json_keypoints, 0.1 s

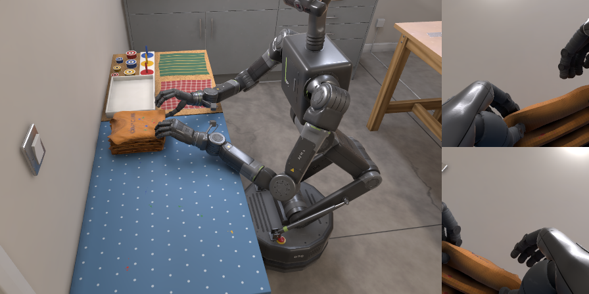R 595 -78 900, 83 38 -41, 44 1 90, 46, tips 15 16 124, 21 77 125, 4 77 125, -13 78 122, -28 80 109. L 609 40 882, 83 -37 -41, -44 1 -90, 3, tips 17 -41 123, 21 -59 125, 4 -59 124, -13 -55 122, -27 -56 109. Base. Camera 546 1095 1714, -12 -74 -66, -99 15 2
{"right": {"points": [495.6, -123.9, 948.8, 580.4, -78.5, 869.8, 609.6, -77.8, 929.5], "thumb": [15.4, 15.9, 124.2], "index": [21.2, 77.2, 125.2], "middle": [4.1, 77.3, 125.4], "ring": [-13.0, 77.9, 121.7], "little": [-27.6, 79.8, 109.3]}, "left": {"points": [509.0, 84.2, 932.0, 603.7, 40.0, 871.9, 614.0, 39.8, 892.9], "thumb": [16.6, -41.0, 122.6], "index": [21.0, -59.2, 125.2], "middle": [4.1, -59.4, 124.5], "ring": [-13.2, -54.8, 122.0], "little": [-27.5, -55.7, 109.5]}, "base": [0.0, 0.0, 0.000]}

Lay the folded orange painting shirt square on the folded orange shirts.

{"right": {"points": [481.9, -129.4, 951.3, 565.4, -83.9, 870.9, 595.7, -83.2, 930.5], "thumb": [15.6, 15.4, 124.3], "index": [21.2, 77.3, 125.1], "middle": [4.1, 77.4, 125.3], "ring": [-12.9, 78.1, 121.7], "little": [-27.6, 80.0, 109.3]}, "left": {"points": [508.9, 84.3, 932.0, 604.4, 40.1, 873.4, 613.2, 39.9, 891.4], "thumb": [17.2, -54.6, 116.4], "index": [20.4, -48.3, 121.2], "middle": [4.3, -55.5, 122.7], "ring": [-13.0, -53.8, 121.6], "little": [-27.4, -55.7, 109.5]}, "base": [-0.1, 0.2, 0.000]}
